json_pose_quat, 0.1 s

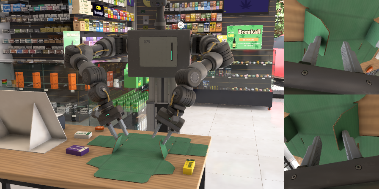R 615 -91 77, 5 47 -88, -8 -88 -47, 40. L 631 79 78, -5 -47 -88, -8 -88 48, 40. Base. Camera 1850 252 494, -96 -19 -18, -19 98 -1
{"right": {"position": [0.615, -0.091, 0.077], "rotation": [0.245, -0.968, 0.047, -0.012], "gripper": 0.040}, "left": {"position": [0.631, 0.079, 0.078], "rotation": [0.245, 0.968, -0.046, -0.012], "gripper": 0.040}, "base": [0.000, 0.000, 0.000]}

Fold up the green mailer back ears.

{"right": {"position": [0.620, -0.067, 0.052], "rotation": [0.281, -0.959, 0.047, -0.013]}, "left": {"position": [0.631, 0.055, 0.052], "rotation": [0.281, 0.958, -0.046, -0.013]}}
